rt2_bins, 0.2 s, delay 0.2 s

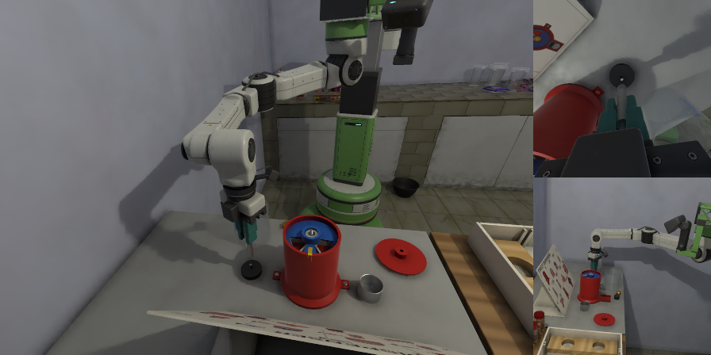R 969 -45 129, 0 0 -100, -20 -98 0, 15. Base. Camera 1300 225 536, -73 -45 -51, -48 87 -7

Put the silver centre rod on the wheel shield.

0 112 142 163 128 129 152 255 128 128 128
